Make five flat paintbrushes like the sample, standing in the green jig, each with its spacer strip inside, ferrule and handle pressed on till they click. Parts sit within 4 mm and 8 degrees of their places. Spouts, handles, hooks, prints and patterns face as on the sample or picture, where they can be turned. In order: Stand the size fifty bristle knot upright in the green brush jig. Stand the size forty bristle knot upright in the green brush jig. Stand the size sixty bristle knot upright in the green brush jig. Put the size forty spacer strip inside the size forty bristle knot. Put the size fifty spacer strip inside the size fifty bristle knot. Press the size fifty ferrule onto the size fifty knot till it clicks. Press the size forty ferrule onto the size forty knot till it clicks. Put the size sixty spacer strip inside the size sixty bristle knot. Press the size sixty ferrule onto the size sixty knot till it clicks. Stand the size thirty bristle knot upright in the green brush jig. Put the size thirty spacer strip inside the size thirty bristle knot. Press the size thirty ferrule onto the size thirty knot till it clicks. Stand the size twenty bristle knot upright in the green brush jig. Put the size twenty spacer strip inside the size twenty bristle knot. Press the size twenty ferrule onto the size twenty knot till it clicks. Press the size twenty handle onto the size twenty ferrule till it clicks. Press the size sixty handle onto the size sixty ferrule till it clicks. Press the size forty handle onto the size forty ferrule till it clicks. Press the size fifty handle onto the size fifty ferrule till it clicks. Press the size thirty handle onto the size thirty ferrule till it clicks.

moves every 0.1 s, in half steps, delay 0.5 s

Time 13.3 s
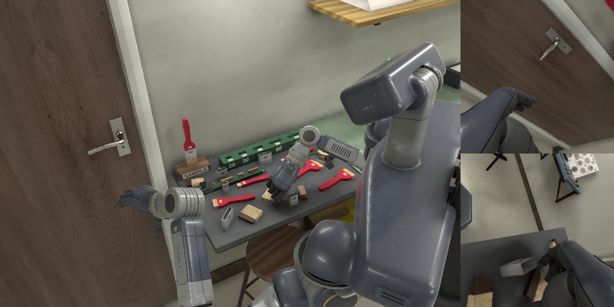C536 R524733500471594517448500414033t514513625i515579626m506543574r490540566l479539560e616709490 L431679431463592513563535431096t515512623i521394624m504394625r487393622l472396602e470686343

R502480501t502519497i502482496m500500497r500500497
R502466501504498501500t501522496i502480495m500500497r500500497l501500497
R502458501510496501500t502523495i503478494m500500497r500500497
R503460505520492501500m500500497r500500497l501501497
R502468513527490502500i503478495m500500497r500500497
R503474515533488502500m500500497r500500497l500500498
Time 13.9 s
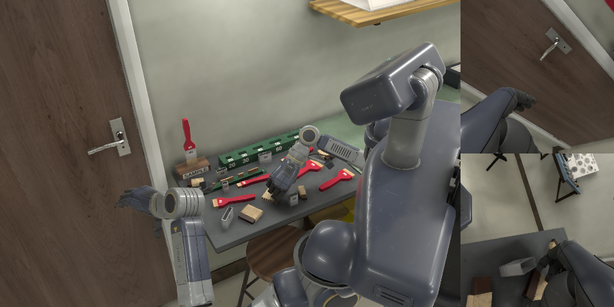C536 R524732500471594517448500414029t515515624i515574625m506543574r490540566l478539559e616708491 L431679431463592513563535431096t515512623i521394624m504394625r487393622l472396602e470686343

R503476518536486502500m500500497r500501497l500500498
R504480520534484500500
R504482520534484497500m500500497r500501498l500501498
R503482521535484496500
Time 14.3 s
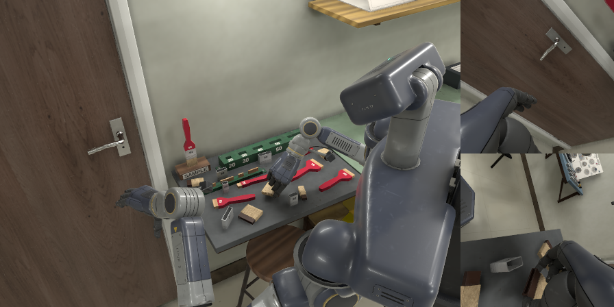C536 R524724501470593524451507413027t515517624i515574625m506544570r490540562l479540556e615705495 L431679431463592513563535431096t515512623i521394624m504394625r487393622l472396602e470686343

R505484522534484495500e501468527
R505486522534484495500m500501499r500501499l500501499e503468524
R503486524532484493500
R503486527532484493500
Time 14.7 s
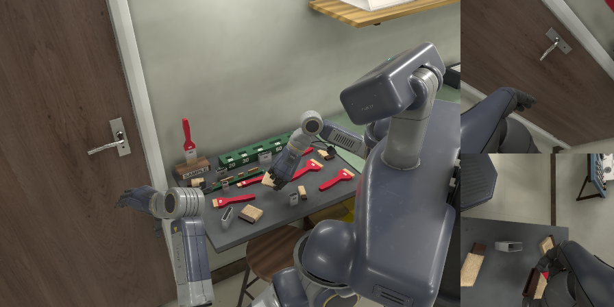C536 R524719506466584543461529413027t515518624i516574626m506544566r490541558l479540553e616700500 L431679431463592513563535431096t515512623i521394624m504394625r487393622l472396602e470686343

R503488527532482491500m500501499r499501499
R503488527530482489500
R505490528530484489500
R505492528532484488500
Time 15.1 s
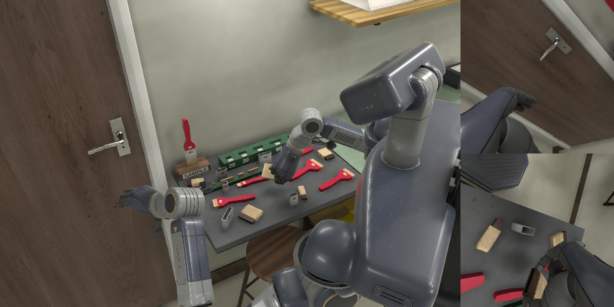C536 R525714513462570561474555421027t515518624i516574626m506544563r490542557l478541551e616692507 L431679431463592513563535431096t515512623i521394624m504394625r487393622l472396602e470686343

R503490527531484485500
R503492527530484484500
R505494528530484484500
R505492528528484482500
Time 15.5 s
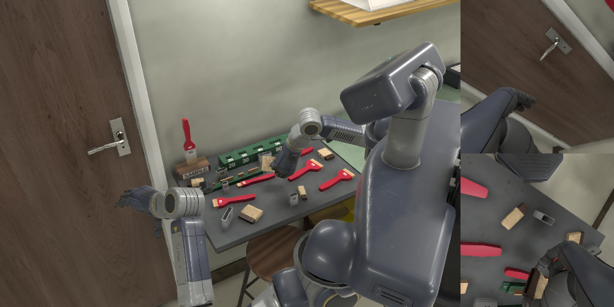C536 R525712519458558570488572432027t515518624i516574626m506545562r490543556l478542551e616688510 L431679431463592513563535431096t515512623i521394624m504394625r487393622l472396602e470686343

R504492530527484481500
R505494531527484481500
R505494531525484480500
R504494530525486477500
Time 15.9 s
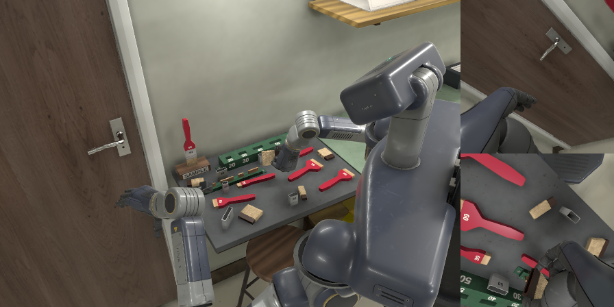C536 R525710526455546577504587451027t515518624i516574626m506545562r490543556l478542551e615681514 L431679431463592513563535431096t515512623i521394624m504394625r487393622l472396602e470686343

R504496530525486477500
R504496530525486477500
R504496530524488476500
R504496530523488473500
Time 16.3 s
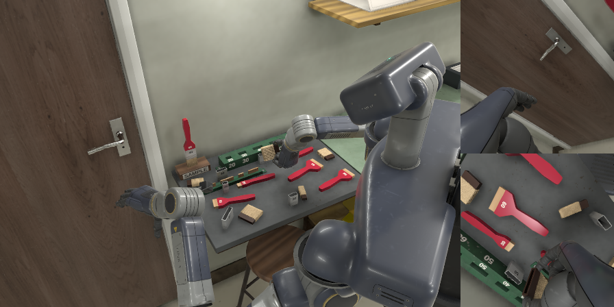C536 R526708533451535579522594472027t515518624i516574626m506545562r490543556l478542551e614674517 L431679432463592513563535431096t515512623i521394624m504394625r487393622l472396602e470686343

R505496531523488473500
R504496530522488471500
R504496530522490471500
R502496531520492470500
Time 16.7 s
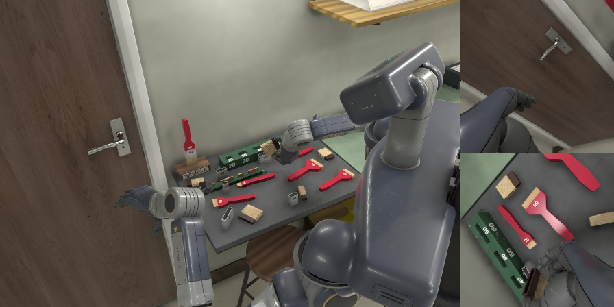C536 R526707540447529580541591494027t515518624i516574626m506545562r490543556l478542551e612667520 L431679432463592513563535431096t515512623i521394624m504394625r487393622l472396602e470686343

R502498531520492470500
R504498530518492470500
R504496530518492470500
R504498530517494467500
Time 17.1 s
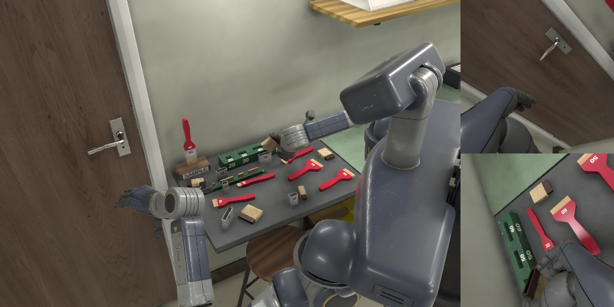C536 R527706547445526580559579514027t515518624i516574626m506545562r490543556l478542551e607660523 L431679432463592513563535431096t515512623i521394624m504394625r487393622l472396602e470686343

R502498531517496467500
R502498531517496467500
R502500528516498466500
R502500528514498465500
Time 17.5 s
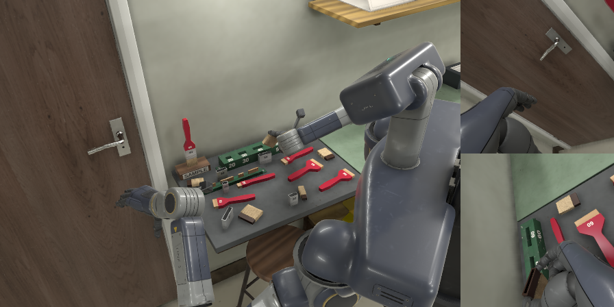C536 R527706555446527580574560530027t515518624i516574626m506545562r490543556l478542551e601654524 L431679432463592513563535431096t515512623i521394624m504394625r487393622l472396602e470686343

R501500530513498466500
R502506525512500471500
R501512520511502475500
R501514511506502484500
